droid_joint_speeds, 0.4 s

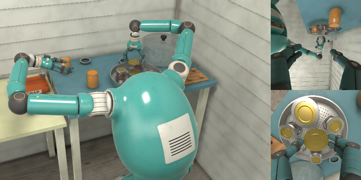R joints 139 81 -98 109 113 -87 13, 481 -234 148, 0 0 -100, 75 66 0, 65, tips 0 -42 145, 12 40 146, -12 40 147. L joints 75 94 -35 97 -17 74 16, 465 211 248, -10 -93 -34, 99 -10 0, 77, tips 0 48 145, 12 -46 146, -12 -47 146. Torso joints 373. Base. Camera -896 763 1058, 67 -50 -55, -57 -82 5

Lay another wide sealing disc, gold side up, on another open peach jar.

[-0.03, -0.76, 0.22, -0.53, 0.07, -0.08, -1.17, 0.51, 0.000, 0.000, 0.000, 0.000, 0.000, 0.000, 0.000, 0.000, 0.000, 0.00, 0.00, 0.00, 0.00, 0.00, 0.00, 0.00, 0.38, 0.000, 0.000, 0.000, 0.000, 0.000, 0.000, 0.000, 0.000, 0.000, 0.000, 0.000, 0.000, 0.000]
